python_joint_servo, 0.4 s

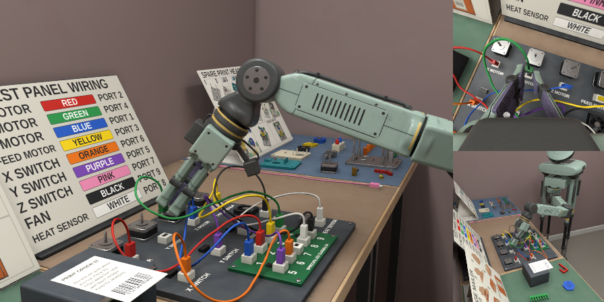R joints -41 90 72 74 -78 -72 -11, 965 -2 939, 55 -22 -81, -37 -93 0, 15. Torso joints 601. Base. Camera 1065 800 1199, -23 -95 -22, -97 23 0
arm.servo_j([-0.707, 1.579, 1.257, 1.290, -1.368, -1.255, -0.192])
arm.gripper.move(0.015)
torso.move(0.601)
base.move(0.000, 0.000, 0.000)

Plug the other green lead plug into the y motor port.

arm.servo_j([-0.715, 1.553, 1.269, 1.310, -1.348, -1.237, -0.200])
arm.gripper.move(0.007)
torso.move(0.602)
